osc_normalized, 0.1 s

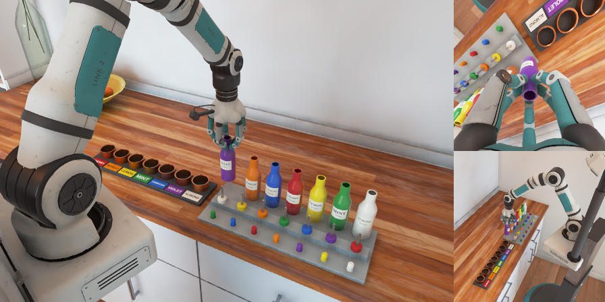R 570 139 189, 1 0 -100, 94 33 1, 20, tips 0 -18 146, 17 -5 146, 11 15 146, -11 14 145, -16 -5 145. Base. Camera -40 -514 774, 56 60 -57, 73 -69 -1

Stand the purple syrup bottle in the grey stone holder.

[-0.066, 0.122, 0.015, 0.000, 0.000, 0.000, 0.94, 0.000, 0.007, -0.001, -0.013, 0.008, -0.008, -0.006, -0.013, -0.006, 0.013, -0.012, -0.006, 0.012, 0.007, -0.006, 0.000, 0.000, 0.000]
